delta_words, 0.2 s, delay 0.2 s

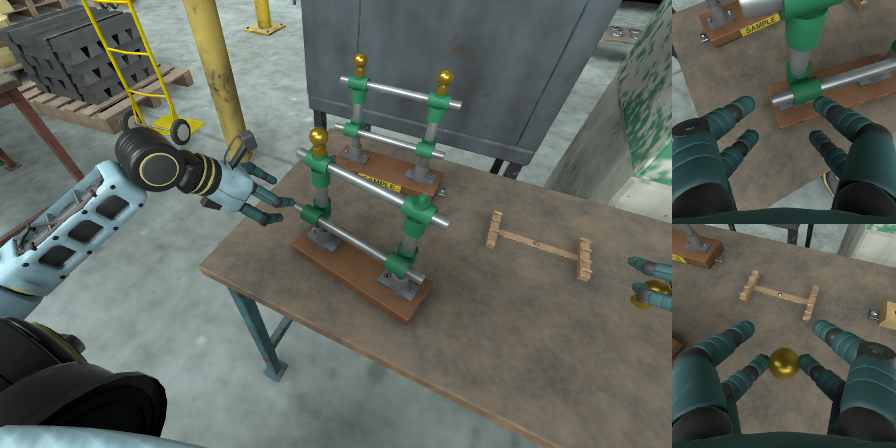R 460 385 238, 11 66 75, 99 -1 -15, 51, tips 19 -34 131, 19 33 131, -19 21 130, -19 -22 130. L -116 408 426, 56 71 42, 57 3 -82, 51, tips 19 34 131, 19 -34 131, -19 -33 131, -19 34 131. Base. Camera 610, 0 75 66, 100 0 0

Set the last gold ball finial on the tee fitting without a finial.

R left 108 up 46 away 23 ccw 18 close 1t500500500i500500500m500484494r500516494 L tipaway 0 open 1t500500500i500500500m500500500r500500500 B500500500
